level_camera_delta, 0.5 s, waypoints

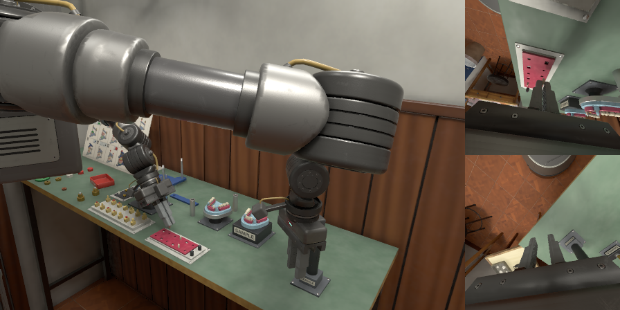R 142 449 583, 0 100 1, -31 -1 95, 23. L -175 535 893, 47 81 -35, 60 0 80, 4. Base. Camera 587, 1 34 94, 100 -2 0

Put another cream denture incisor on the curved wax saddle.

R500500500 L578447555500529500502 B500500500
